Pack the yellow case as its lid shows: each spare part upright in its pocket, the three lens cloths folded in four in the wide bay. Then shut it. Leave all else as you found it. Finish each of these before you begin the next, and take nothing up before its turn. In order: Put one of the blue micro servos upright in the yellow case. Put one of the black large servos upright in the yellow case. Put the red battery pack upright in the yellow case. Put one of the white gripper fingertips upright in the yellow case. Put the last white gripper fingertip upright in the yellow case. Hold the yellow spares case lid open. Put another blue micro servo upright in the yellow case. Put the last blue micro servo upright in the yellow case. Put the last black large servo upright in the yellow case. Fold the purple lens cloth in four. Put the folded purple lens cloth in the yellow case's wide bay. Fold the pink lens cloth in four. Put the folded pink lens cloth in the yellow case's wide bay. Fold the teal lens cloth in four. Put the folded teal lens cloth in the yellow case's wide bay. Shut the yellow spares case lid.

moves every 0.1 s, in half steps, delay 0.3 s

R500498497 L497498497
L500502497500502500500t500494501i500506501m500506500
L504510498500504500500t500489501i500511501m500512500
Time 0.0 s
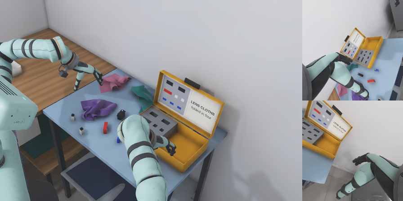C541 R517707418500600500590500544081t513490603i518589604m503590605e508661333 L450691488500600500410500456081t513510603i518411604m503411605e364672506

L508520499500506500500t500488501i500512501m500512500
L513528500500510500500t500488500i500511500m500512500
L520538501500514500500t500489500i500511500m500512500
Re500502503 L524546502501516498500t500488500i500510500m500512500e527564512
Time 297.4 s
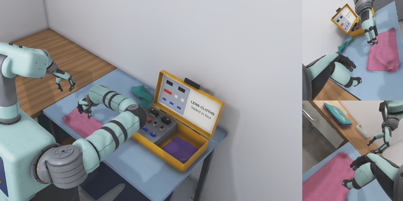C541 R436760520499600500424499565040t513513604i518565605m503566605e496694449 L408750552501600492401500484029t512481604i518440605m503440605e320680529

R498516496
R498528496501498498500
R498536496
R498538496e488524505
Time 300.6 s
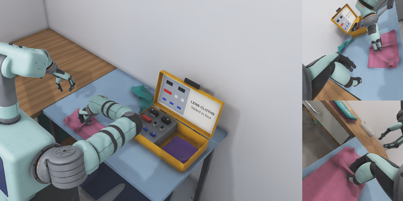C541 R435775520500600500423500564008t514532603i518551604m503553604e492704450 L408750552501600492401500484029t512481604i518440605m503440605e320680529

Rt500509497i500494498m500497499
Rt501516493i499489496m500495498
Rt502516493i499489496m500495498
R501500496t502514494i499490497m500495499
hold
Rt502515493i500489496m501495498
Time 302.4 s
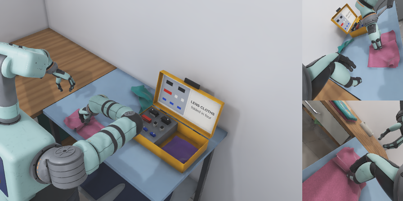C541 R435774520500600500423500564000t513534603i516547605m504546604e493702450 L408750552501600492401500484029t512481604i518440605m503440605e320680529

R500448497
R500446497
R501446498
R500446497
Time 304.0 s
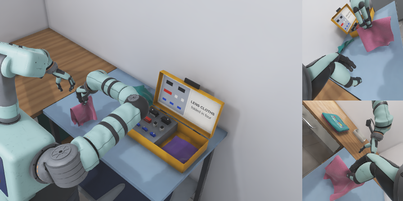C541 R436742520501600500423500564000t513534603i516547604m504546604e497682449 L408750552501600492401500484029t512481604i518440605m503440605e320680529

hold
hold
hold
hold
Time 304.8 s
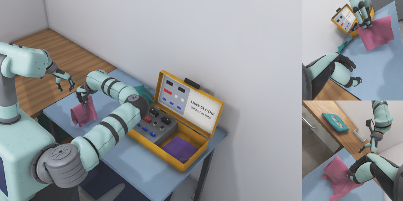C541 R436742520501600500423501564000t513534603i516547604m504546604e497682449 L408750552501600492401500484029t512481604i518440605m503440605e320680529

hold
hold
hold
hold
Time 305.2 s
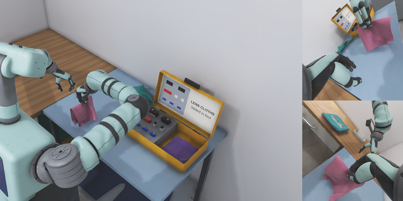C541 R436742520501600500423501564000t513534603i516547604m504546604e497682449 L408750552501600492401500484029t512481604i518440605m503440605e320680529

hold
hold
hold
hold
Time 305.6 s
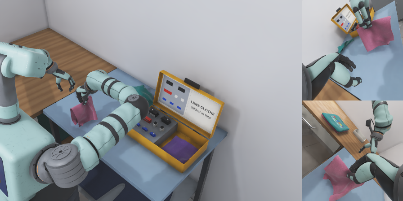C541 R436742520501600500423501564000t513534603i516547604m504546604e497682449 L408750552501600492401500484029t512481604i518440605m503440605e320680529

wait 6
R506496492502502501500
R514494486502506501500
R519492480500510500500
R526490475500514500500
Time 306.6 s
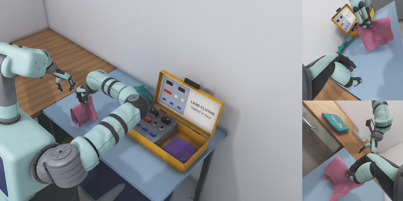C541 R436741519500600500423500564000t513534603i516547604m504546604e497682448 L408750552501600492401500484029t512481604i518440605m503440605e320680529

R534490468500518500500
R542488462500522500500
R548486457499524502500
R552484452499528502500
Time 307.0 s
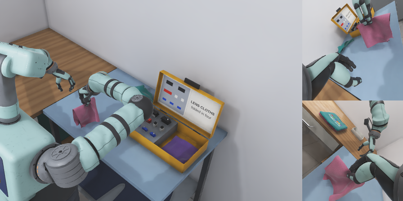C541 R441740515500600501429500571000t513534603i516547604m504546604e503677443 L408750552502600492401500484029t512481604i518440605m503440605e320680529

R555486449500528500500
R556488450498528499500e526464446
R555488452498530499500
R554492453498530499500
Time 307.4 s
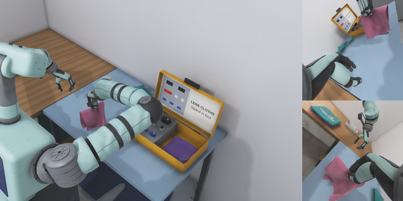C541 R452738506499600501445499583000t512534603i516547604m504547604e510669431 L408750552502600492401500484029t512481604i518440605m503440605e320680529

R555494455500528500500
R555496455499528502500
R554498456497530500500
R554498456498530499500
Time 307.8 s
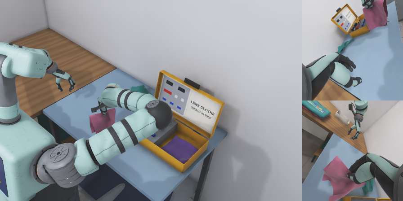C541 R464736496500600501465499594000t512534603i516546604m504547604e516665418 L408750552502600492401500484029t512481604i518440605m503440605e320680529

R553498458498528499500
R553500458500528500500
R555500458500530500500
R555500458498530499500
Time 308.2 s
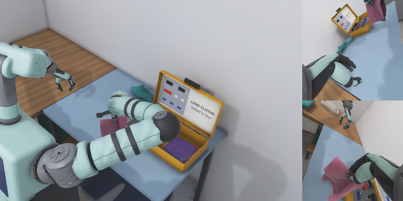C541 R477736487499600501487499599000t512534603i516546604m504547604e520664406 L408750552502600492401500484029t512481604i518440605m503440605e320680529

R554500456498530499500
R553500458498530499500i501487494
R554502459498528499500
R557506459500528500500
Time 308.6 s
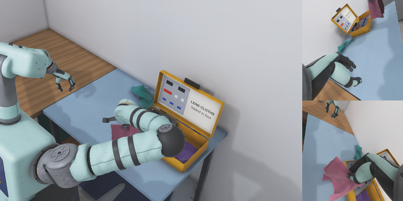C541 R489737478500600501509499600000t512534603i516546604m504547604e522665393 L408750552502600492401500484029t512481604i518440605m503440605e320680529

R559508460500530500500t503520491e497502459
R559510463498530499500
R560512464500530497500
R560514464501528498500i498487494m500493497
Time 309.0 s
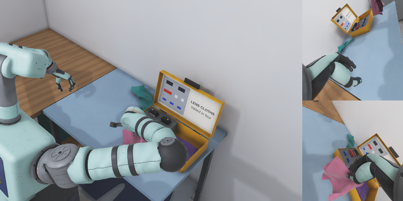C541 R501738469499600501531500595000t512534603i518546604m504547604e522666382 L408750552501600492401500484029t512481604i518440605m503440605e320680529

R555514468500526500500
R548512472498522499500
R541510479498518499500
R531508481500516500500
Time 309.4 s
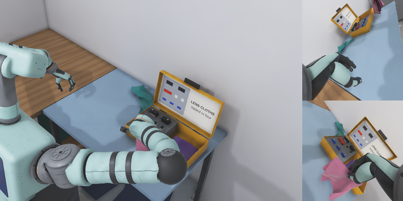C541 R516742461500600501554500584000t511534603i517546604m503548605e521668374 L408750552501600492401500484029t512481604i518440605m503440605e320680529

R524504486501512498500
R516502490501508498500
R508500494
R501498496498502499500
